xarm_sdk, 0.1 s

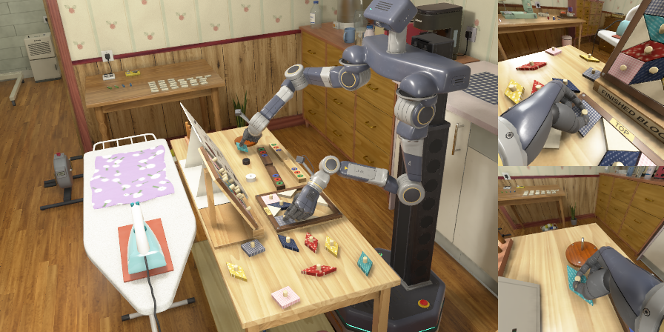R 502 -489 50, 46 -34 -82, -60 -80 0, 2, tips 15 33 124, 16 56 125, 7 44 68, -9 40 61, -21 39 55. L 523 143 37, 58 -30 -75, -45 -89 1, 4, tips 15 -33 124, 16 -58 126, 7 -45 62, -10 -43 56, -22 -42 51. Base. Camera 1001 1509 1010, -22 -86 -47, -96 29 -7
right.set_servo_cartesian([502.5, -488.6, 50.0, 179.8, -35.1, -36.6])
right.set_gripper_position(18)
right.move_thumb(15.3, 32.9, 124.0)
right.move_index(16.0, 56.0, 125.3)
right.move_middle(6.7, 43.9, 68.0)
right.move_ring(-9.5, 39.9, 60.6)
right.move_little(-20.8, 39.2, 54.5)
left.set_servo_cartesian([522.7, 143.0, 36.5, 179.3, -41.1, -26.1])
left.set_gripper_position(34)
left.move_thumb(15.1, -32.7, 124.4)
left.move_index(15.9, -58.2, 125.6)
left.move_middle(6.7, -44.8, 62.4)
left.move_ring(-10.0, -43.1, 55.7)
left.move_little(-22.0, -42.0, 51.1)
base.move(0.0, 0.0, 0.0)

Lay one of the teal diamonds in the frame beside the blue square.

right.set_servo_cartesian([501.1, -465.6, 75.8, 179.7, -34.4, -28.1])
right.set_gripper_position(0)
right.move_thumb(16.3, 45.8, 120.1)
right.move_index(18.0, 42.3, 120.2)
right.move_middle(6.7, 43.9, 65.4)
right.move_ring(-9.5, 40.1, 58.6)
right.move_little(-20.7, 39.7, 52.8)
left.set_servo_cartesian([523.0, 143.6, 39.5, 179.2, -41.0, -26.0])
left.set_gripper_position(70)
left.move_thumb(15.1, -29.2, 124.4)
left.move_index(15.9, -61.1, 125.5)
left.move_middle(6.6, -45.0, 63.1)
left.move_ring(-10.1, -43.4, 55.5)
left.move_little(-21.6, -42.1, 51.3)
